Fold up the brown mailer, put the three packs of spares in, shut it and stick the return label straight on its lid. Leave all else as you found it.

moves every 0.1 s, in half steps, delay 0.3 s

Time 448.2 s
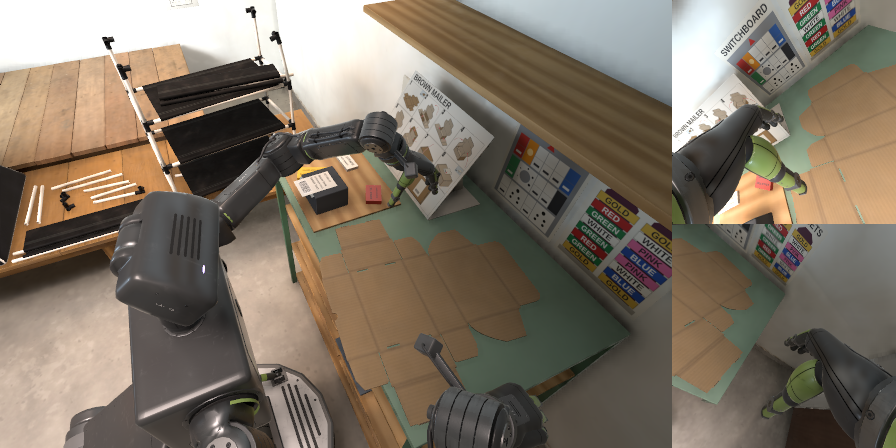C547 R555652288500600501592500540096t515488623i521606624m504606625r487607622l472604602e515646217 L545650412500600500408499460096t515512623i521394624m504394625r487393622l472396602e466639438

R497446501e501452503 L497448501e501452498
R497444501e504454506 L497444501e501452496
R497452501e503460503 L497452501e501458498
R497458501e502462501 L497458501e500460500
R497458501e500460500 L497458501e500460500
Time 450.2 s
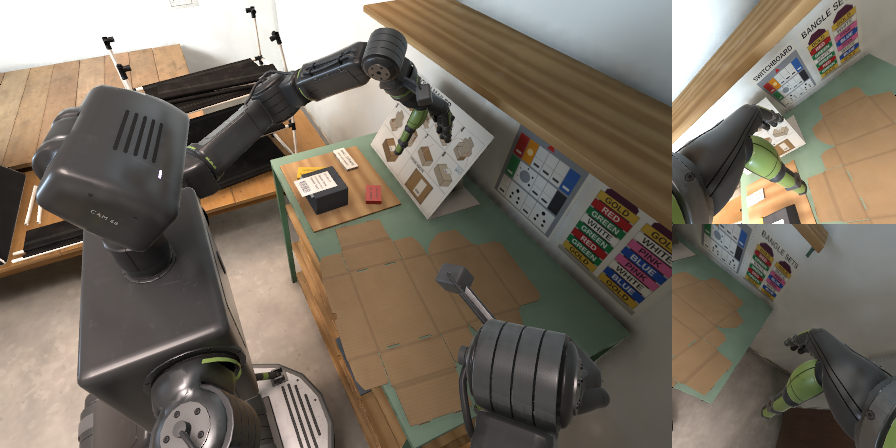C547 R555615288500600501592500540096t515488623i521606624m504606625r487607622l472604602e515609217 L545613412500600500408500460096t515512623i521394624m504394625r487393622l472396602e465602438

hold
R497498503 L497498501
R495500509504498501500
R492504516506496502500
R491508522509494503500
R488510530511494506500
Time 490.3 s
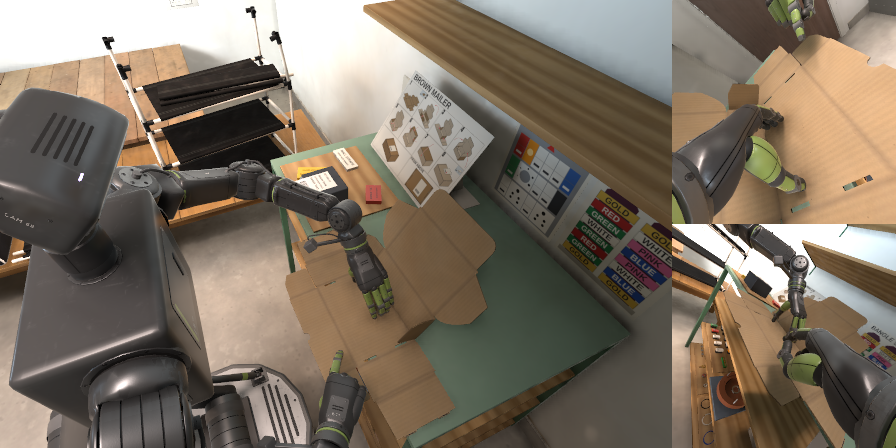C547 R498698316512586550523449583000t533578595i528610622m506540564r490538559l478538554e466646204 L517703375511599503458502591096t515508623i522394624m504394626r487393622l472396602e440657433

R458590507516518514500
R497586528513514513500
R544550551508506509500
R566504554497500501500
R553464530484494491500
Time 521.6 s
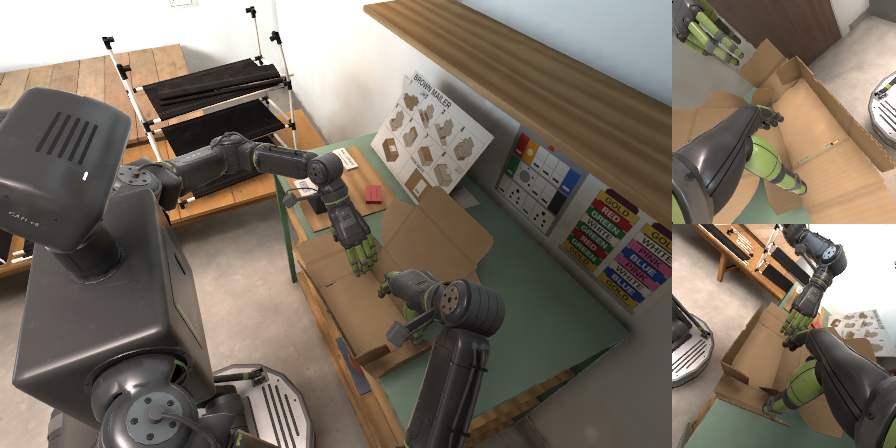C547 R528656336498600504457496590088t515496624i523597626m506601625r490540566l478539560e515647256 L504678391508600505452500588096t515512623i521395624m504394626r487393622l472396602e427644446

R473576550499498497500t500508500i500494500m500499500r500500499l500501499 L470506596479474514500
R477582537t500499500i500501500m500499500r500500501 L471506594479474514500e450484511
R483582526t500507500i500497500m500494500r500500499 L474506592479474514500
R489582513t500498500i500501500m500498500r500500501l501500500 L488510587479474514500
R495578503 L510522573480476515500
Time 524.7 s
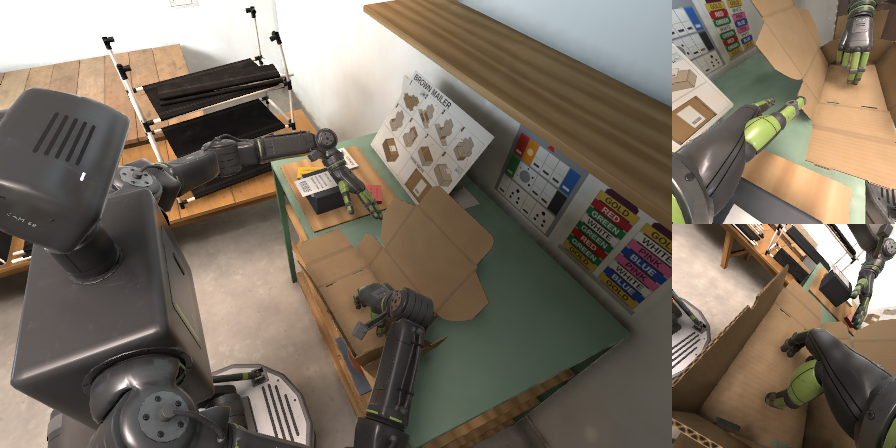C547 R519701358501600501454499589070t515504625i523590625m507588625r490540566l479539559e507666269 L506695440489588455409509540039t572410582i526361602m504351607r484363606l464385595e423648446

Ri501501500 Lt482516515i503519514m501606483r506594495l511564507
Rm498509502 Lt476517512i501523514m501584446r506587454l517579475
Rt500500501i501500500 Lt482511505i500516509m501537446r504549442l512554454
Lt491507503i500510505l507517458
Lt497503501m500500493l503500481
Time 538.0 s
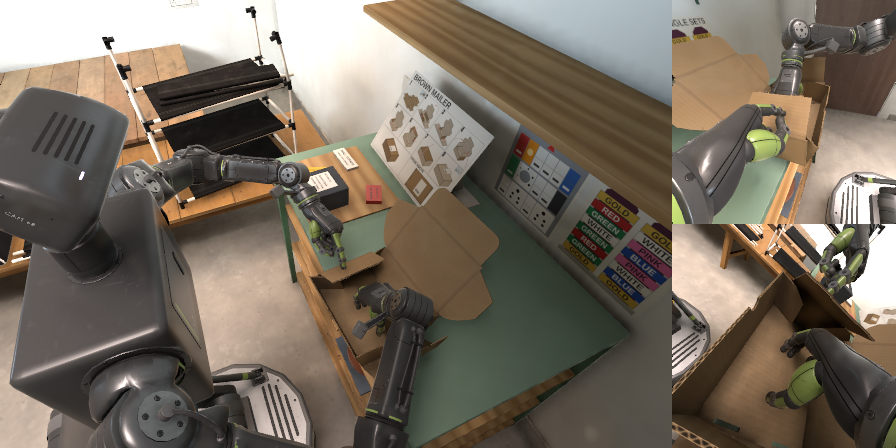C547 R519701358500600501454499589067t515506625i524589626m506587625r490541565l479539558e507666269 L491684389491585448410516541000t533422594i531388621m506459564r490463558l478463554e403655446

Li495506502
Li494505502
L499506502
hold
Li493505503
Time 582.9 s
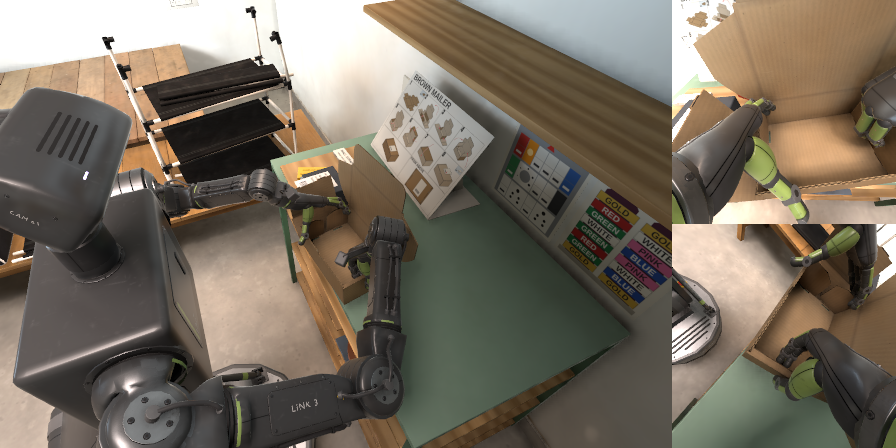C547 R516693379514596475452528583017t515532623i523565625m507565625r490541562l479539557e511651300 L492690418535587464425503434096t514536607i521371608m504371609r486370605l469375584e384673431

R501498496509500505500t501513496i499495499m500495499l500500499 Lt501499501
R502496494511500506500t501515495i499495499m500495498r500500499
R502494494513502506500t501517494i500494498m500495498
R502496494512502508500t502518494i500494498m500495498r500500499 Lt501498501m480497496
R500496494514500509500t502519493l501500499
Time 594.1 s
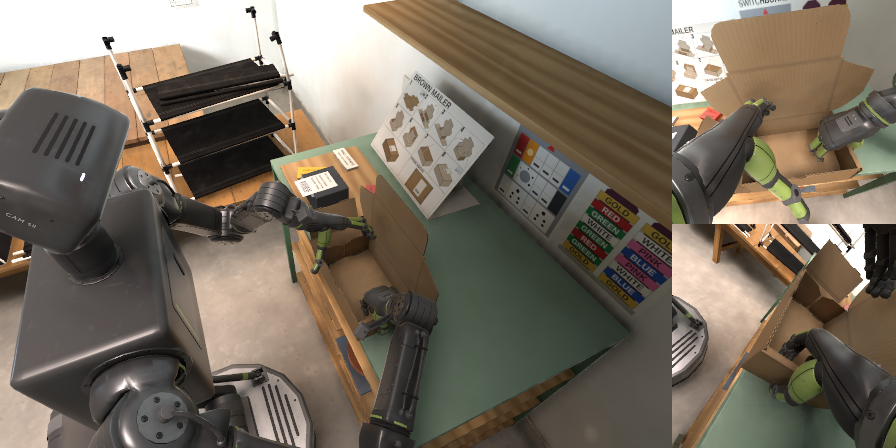C547 R522700356501600499460501592043t515518624i524577625m506577625r490541566l479540559e508663267 L504670380531587461419503442096t515536607i521371608m504370609r488371606l469375584e424682416

Rt501507499l501498501
Rm500502501
R497520497
hold
Rt501507499l501499501
Rt501507500 Lt500498502i501503503m500501501r500502501
Rm500503501 Lt502491508i502508508m501507506r500524509l501508508
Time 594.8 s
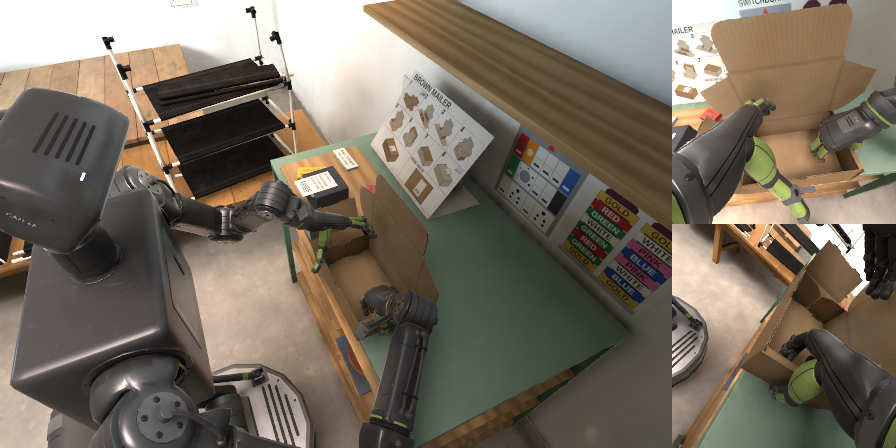C547 R522700356501600500460501592044t515517624i524576626m506576625r490541566l479539560e508663267 L505670380531587461419503442096t515536607i521371608m504370609r487370605l469375584e424682416

Rt501506500i500502500 Lt502484513i502515513m501513511r500567502l503538521
Lt499480513i502516512m502514512r502580475l507573507
Lt500485508i501515508m501517510r503561452l508574472
Rm501504500 Lt499491503i500510504m501512506l506545456
Rt500506499 Lt500496501i500505502l502513469
Ri499502500 Ll500501489
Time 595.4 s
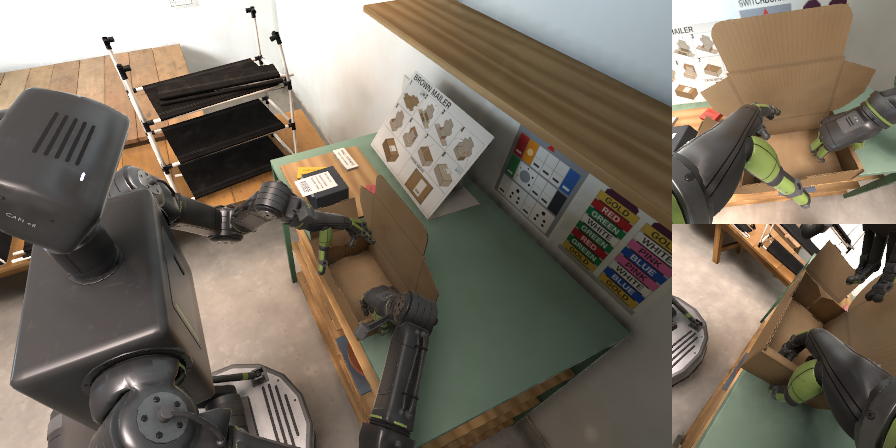C547 R522700356501600500460501592044t516517624i524577625m506577625r490541566l479539560e508663267 L505670380531587461419503442096t516521619i523384620m505382619r487435607l472416605e424682416

Rt500505500m500502501l501499501 Lr500500498l501500496
Rt500505500 Ll501500498
hold
Rt500505500i500502501m500501501l501500501
Rt500504500
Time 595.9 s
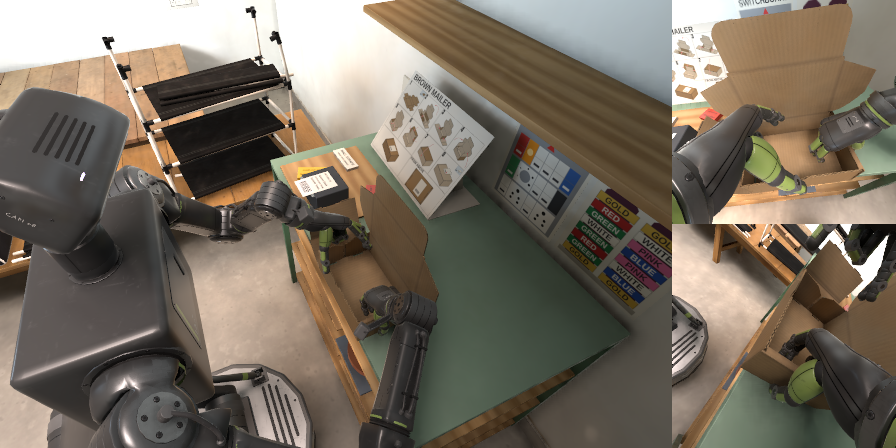C547 R522700356501600500460501592045t515517624i523577625m507579625r490541566l479539560e508663267 L505670380531587461419503442096t515512623i524394624m506394625r490460566l479461560e424682416

hold
Rm499500501
hold
Rt500504499
Ri500503500
hold
Rm500500501
Rt500504500i501504501l500499500
hold
hold
Rt500504500
hold
Ri501505501m499499501
hold
Ri501505500
Rt500504500i501506500
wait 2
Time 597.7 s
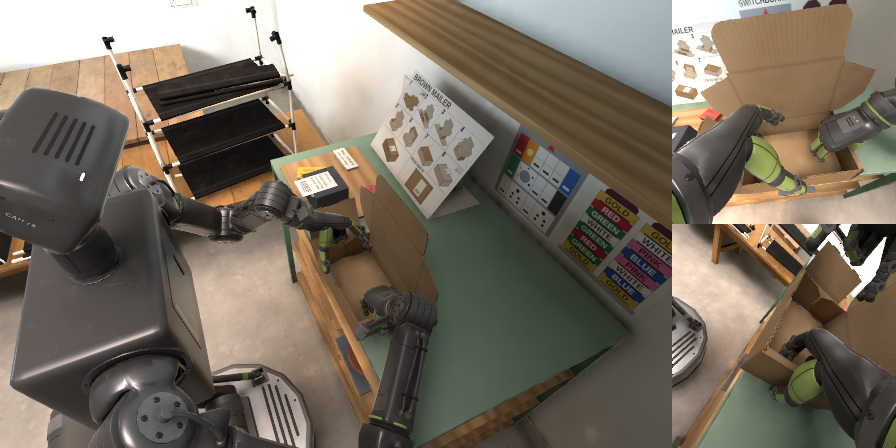C547 R522700356501600500460500592045t515516624i523576626m506578626r490541566l479539560e508663267 L505670380531587461419503442096t515512623i524394624m506394625r490460566l479461560e424682416

Rm500499500
hold
Ri500503500
Rt501504500
Ri500502500
hold
Rm501500500
Ri500501500l500499500
hold
hold
Ri500500501
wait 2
Rt501504499i499499500
hold
Rm499500500
hold
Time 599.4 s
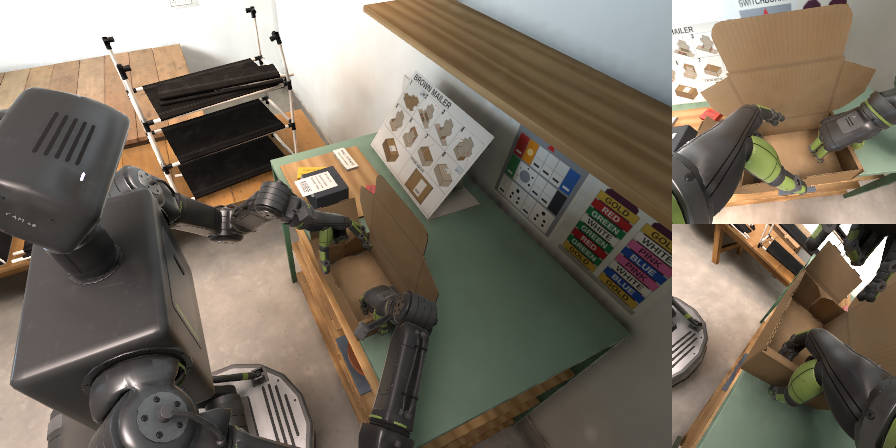C547 R522700356500600500460500592047t515516624i524578625m507577625r490540566l479539560e508663267 L505670380531587461419503442096t515512623i524394624m506394625r490460566l479461560e424682416

hold
Ri500498501m500500501l501500500
Rt501505500
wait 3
Ri499498500m500501500
Rt501505500
hold
hold
Ri499497499
hold
Rm500501500
hold
Rm500501501l500500501
Ri500497500
hold
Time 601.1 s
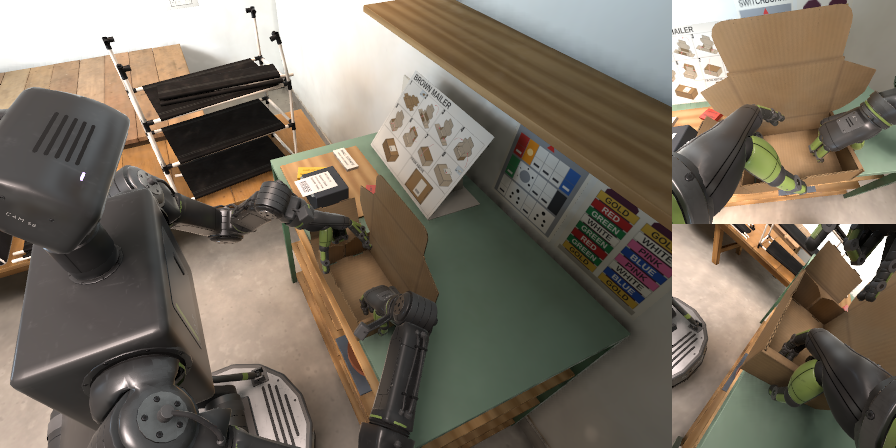C547 R522701356500600500460500592046t515516624i523578625m506577625r490541566l479539559e508663267 L505670380531587461419503442096t515512623i524394624m506394625r490460566l479461560e424682416

hold
hold
Rm499501501
Ri500497500
Ri500497501
hold
Rl501499500
Ri500497500
Rt500505500
hold
Rm500502501
Rt500506500m501502501
Rl500499500
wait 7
Rt500506499i500498499
hold
hold
Ri500499500
Ri500501501m500502501 L499500502500502500500t500494501i500505501m500504500
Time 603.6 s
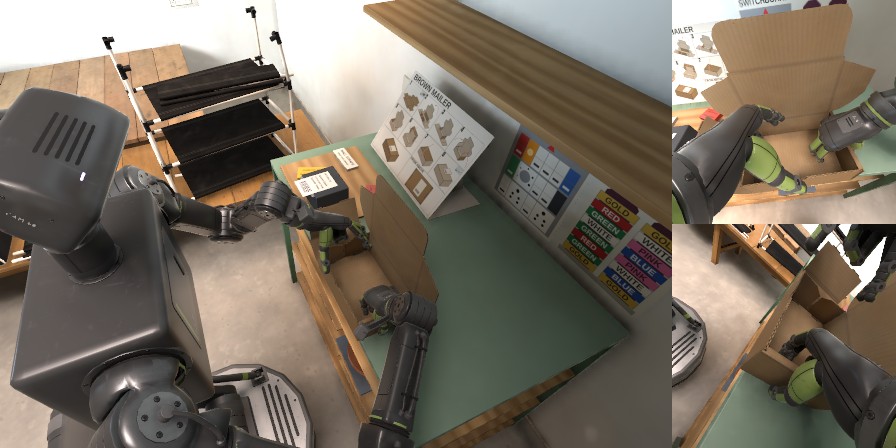C547 R522700356501600500460500592046t515516625i524577625m506577625r490541566l479539560e508663267 L505670380531587461419503442096t515512623i524394624m506394625r490460566l479461560e424682416

Ri500502501 L495496515506510496500t500482501i500516501m500512500
L488490530515522492500t500483501i500515501m500512500
L483488539520528490500t500486500i500512500m500512500
Rt500505500m500501501l500499499 L484488543520530490500t500486500i500512500m500512500
Ri500503501 L486488544520530490500t500491500i500512500m500512500
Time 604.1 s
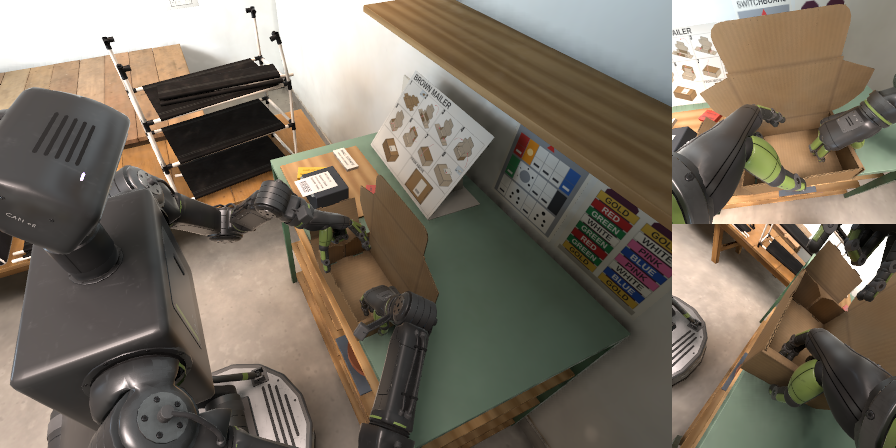C547 R522700356501600500460500592045t515517624i524576625m506578625r490541566l479539560e508663267 L504669382531587462416507447082t515500624i523405626m506401625r490460566l479461560e420681420

L486488542520530490500t500493500i500505500m500512500
Rm501501501 L486488542518530489500i500504500m500505500
Ri500504500 L488488542518532489500m500505500
Rm501500501 L488488542520530490500t500496500i500504500m500501500l500500499
Ri500505500l501499500 L488488542520530490500t500500501i500501500m500502500
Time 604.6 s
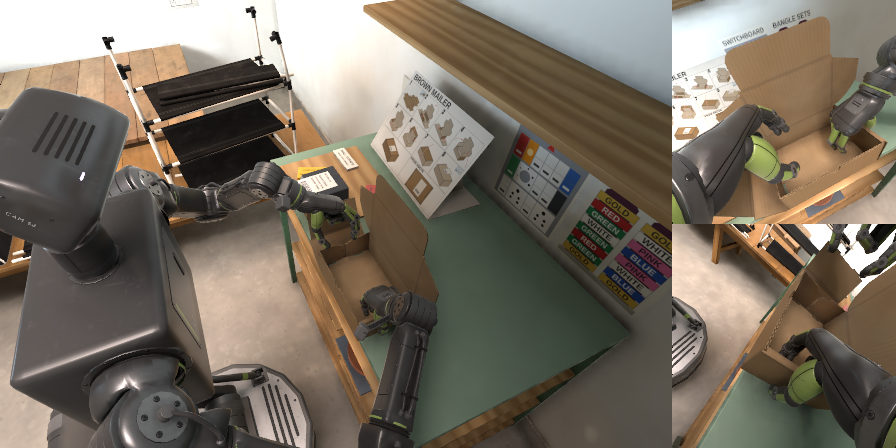C547 R522700356501600500460500592045t515517624i523575625m506578625r490541566l479539560e508663267 L500667392530591470407521472051t515485624i523421625m506418625r490460566l479461560e410675431

Rt500505500 L488486542520530490500
L488486542520530490500t500501500
L488486542520530490500
Ri501504501m500500501 L490488543518530489500
L487494544515532488500
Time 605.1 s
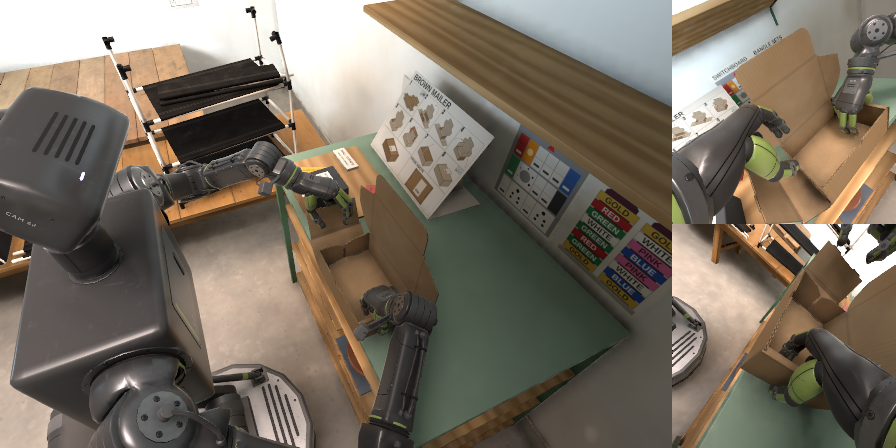C547 R522700356501600500460500592046t515516624i523577625m507578625r490541566l479539560e508663267 L497663404531593479406533504046t515483625i524423626m506422625r490460566l478461559e397664440

L484504549510534489500e465484505
L480512554503534486500e468502494
L477520556494534485500e478520484
Rt499505499 L476526553490534486500
L479528550490536486500
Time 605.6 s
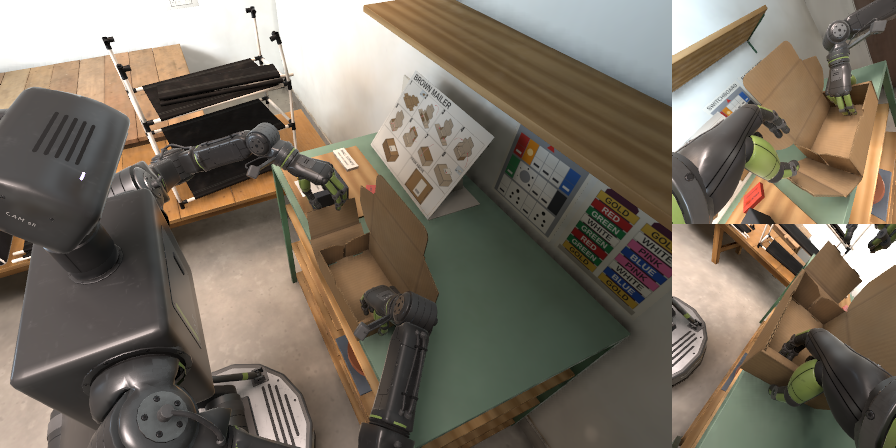C547 R522700356501600500460500592046t515516625i523577625m507578625r490541566l479539560e508663267 L493661417536592483415539535046t515483624i524423625m506423625r490460566l478461559e388655445

Ri501504500 L485528546492536487500
Rm499500500 L491528539493536489500
Rl501500500 L496534530494536494500
L501540523494534494500
L502530513497522497500
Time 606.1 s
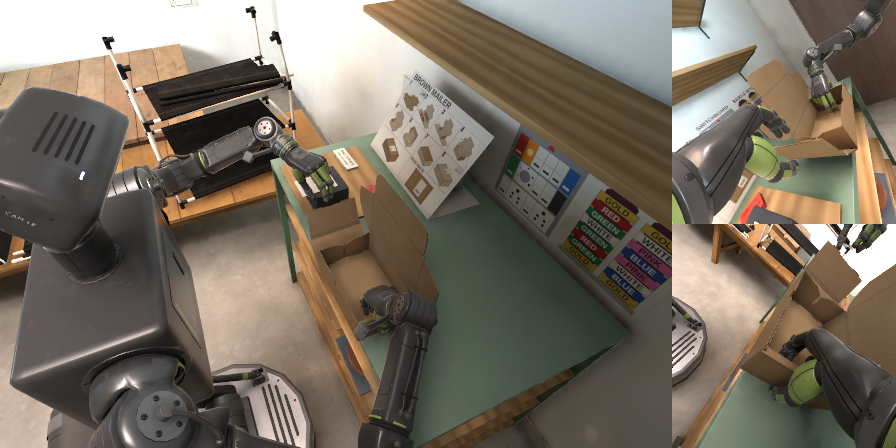C547 R522700356501600500460500592046t515516624i524577625m507577625r490541566l479539560e508663267 L487668431540585465436553555046t515483624i524423625m506423625r490460566l478461559e388662441

R497518495m500500501
Ri501504501 L501500498502502501500
hold
Rt499505500 L501500498
Rl500500501 L503516492
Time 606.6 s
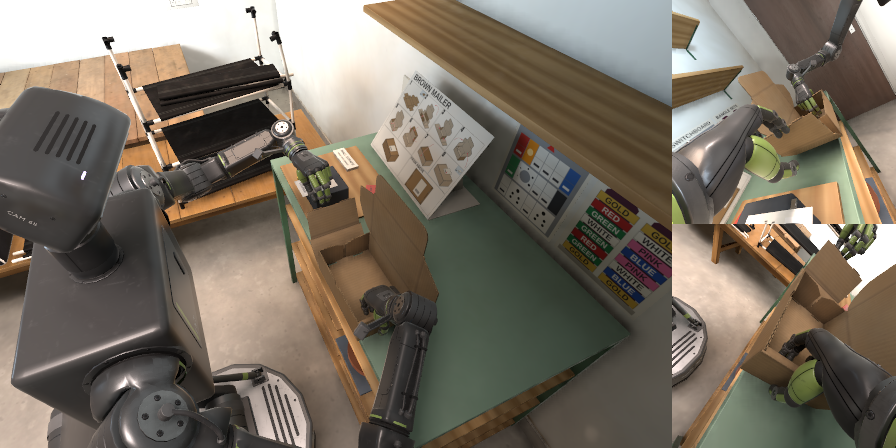C547 R522701356501600500460500592046t515516624i524577625m506577625r490541566l479539559e508663267 L487675436534581452453559565046t515483624i524423625m506423625r490460566l478461559e399664440

L505536485
L508530477
L511506474
Rl501499500 L516488463498500499500
L520480452495500496500
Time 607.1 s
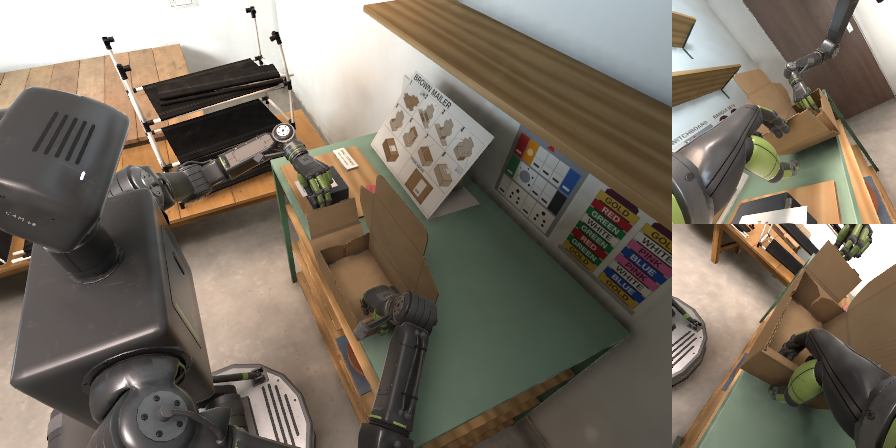C547 R522700356501600500460500592046t515516624i524577625m506577625r490541566l479540560e508663267 L487679434534581452453558566046t515483624i524423625m506423625r490460566l478461559e399666439

L524480447493502496500
Rt499504500 L524484447493506496500
L526488446491510495500
L529494444491512495500
L528500446490516492500
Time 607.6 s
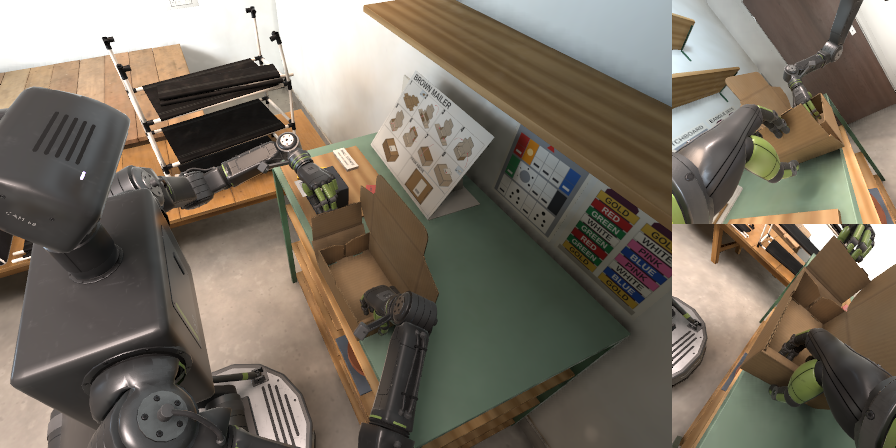C547 R522700356501600500460500592046t515516624i524577625m506577625r490541566l479539560e508663267 L492677424535579450454561564046t515483624i524423625m506423625r490460566l478461559e401669436

L528508446488518492500
L524520453500518500500
L520532465518514508500e533490502
Rl501499500 L512530477530508512500
L507526485534502513500
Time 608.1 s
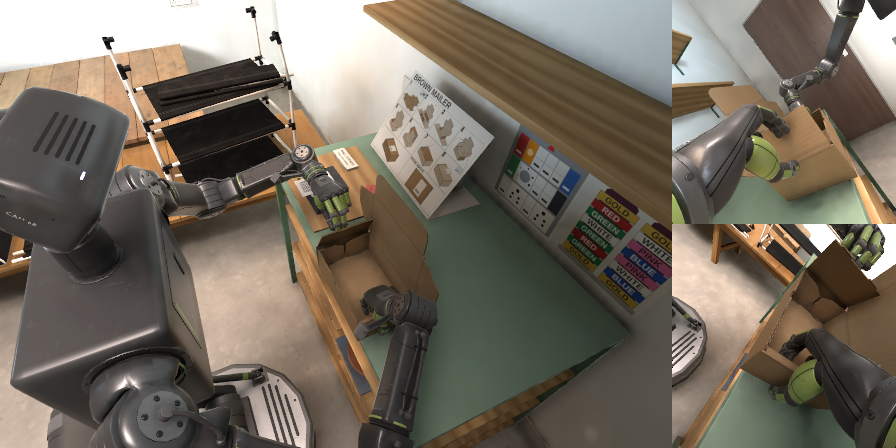C547 R522700356501600500460500592046t515516625i524577625m506577625r490541566l479539560e508663267 L499677409533572439466569564045t515483624i523423625m506423625r490460566l478461559e411674431

L504522489535500516500
L503518492537500516500m500502500
Rt500505499 L502514494535500516500
Rl502499500 L501512496535500514500m500503500
L501512496535500514500m500503500
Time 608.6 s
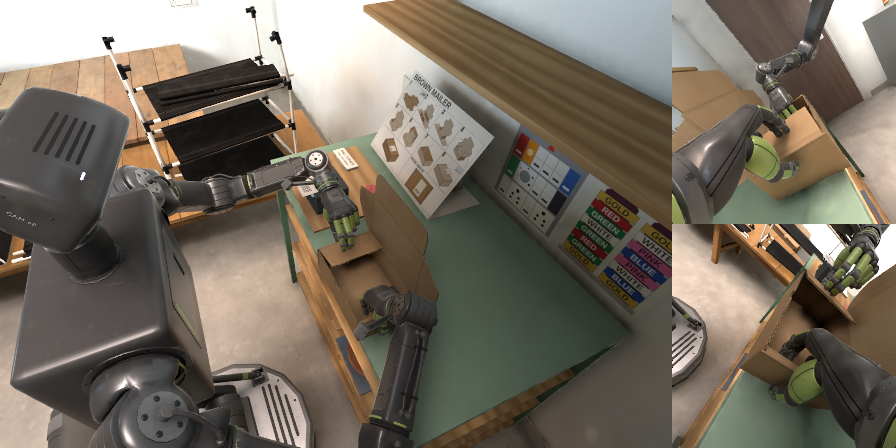C547 R522700356501600500460500592046t515516625i524577625m506577625r490541566l479539560e508663267 L502685403519588456465548580047t515483624i523423625m506421625r490460566l478461559e417670433

L501512496535500514500t500499500i500502500m500502500
L502512494535500516500t500496500m500502500
Rt499504500 L502514494535500516500t500493499i500504499m500503499r500499498l501499498
L502514494535500514500r500500497
Rl502500500 L502514494534500513500t500502500i501500500m500501500r500500501l500500501
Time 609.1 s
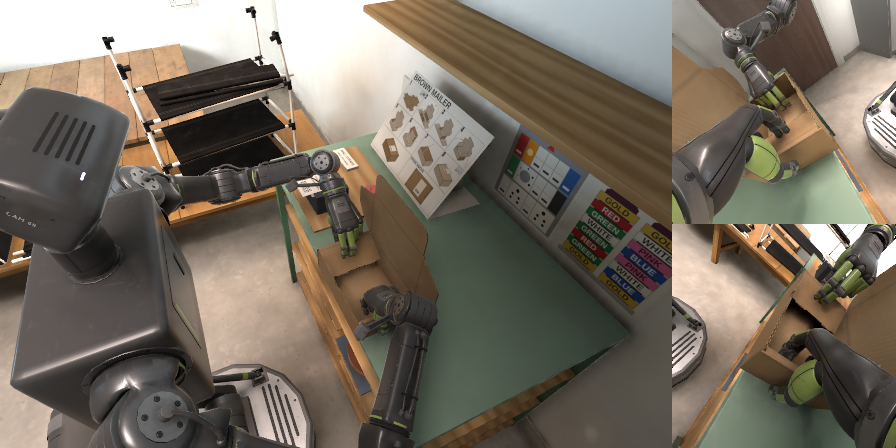C547 R522700356501600500460500592046t515517624i524577625m506578625r490541566l480539560e508663267 L502688403506599487460515591046t515483624i523423625m506422625r490460566l478461559e422664436

L501508496522500509500i500498501m500500501
L501502498509500503500i500498501
Rl501500500 Lm500501501
Rl499500500
Rm500499500 L499502502502500501500t500497500m500500501
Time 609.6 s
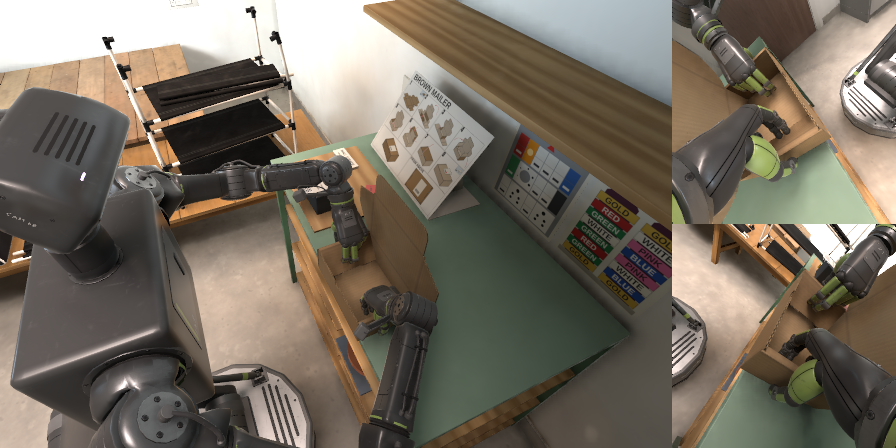C547 R522700356501600500460500592046t515516624i524578625m506578625r490541566l480539560e508663267 L502692403493599515460484590041t515480624i524425625m506424625r490460565l478461559e430661436

L500506500511500506500t500494499i500504499m500503499r500500499l501500499
L499510497524500510500t500493499m500504499r500500498l501500498
Rl500499500 L498510499522500509500r500500497
L497506503r500499498l500499498
L496504507r500499498
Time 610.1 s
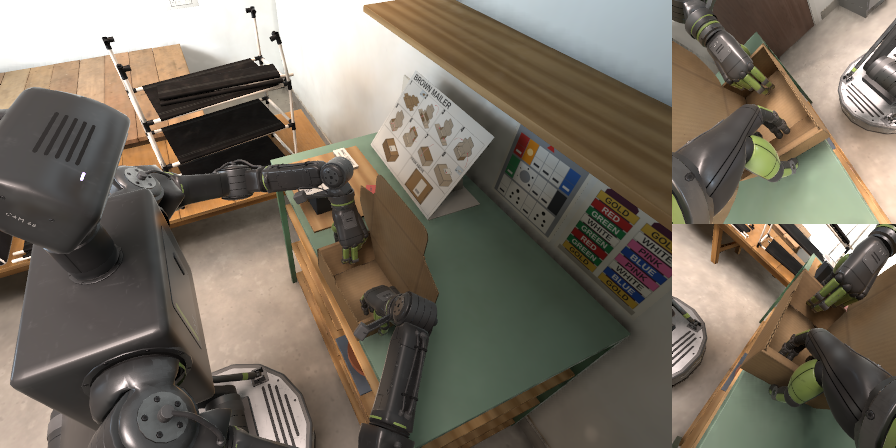C547 R522700356501600500460500592046t515517624i524577625m506578625r490541566l479540559e508663267 L502692403492598519461479590040t515479624i524425625m506424626r490460566l478461560e432660435

L496502507
L496502505
L499502504t500497500i500503500m500503500
Rl500499501 L499502504
hold
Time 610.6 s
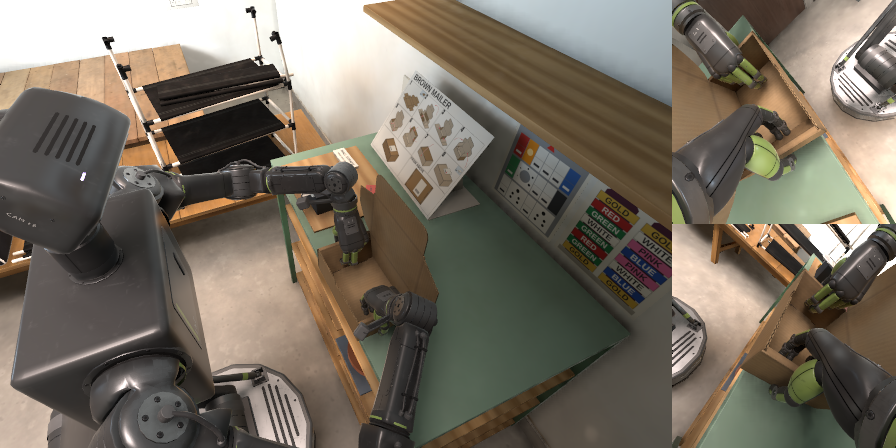C547 R522700356501600500460500592046t515517624i524578625m506578625r490541566l479539559e508663267 L502694404487595528462469587032t515474623i524428625m506427625r490459563l478460557e434659435

Lt500498500i499503500m500503499
Rt499503500i501503500 Li499504500
Lm500504500
Rl501499501 Lt500499500m500503500
hold
hold
